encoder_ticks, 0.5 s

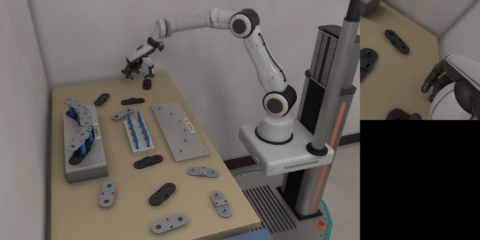R joints 48 27 81 16 51 -66, 592 -457 38, 0 0 -100, 97 -22 0, 30, tips 23 31 157, 23 102 158, 9 62 105, -14 57 94, -30 55 85. Torso joints 354. Base. Camera 809 1116 828, -22 -81 -55, -96 27 0
2597,2354,2974,2234,2631,1302,30,23,31,157,23,102,158,9,62,105,-14,57,94,-30,55,85,354,0,0,2048

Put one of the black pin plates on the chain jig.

2633,2333,3018,2263,2640,1233,30,23,31,157,23,102,158,9,62,105,-14,58,94,-30,56,85,354,0,0,2048
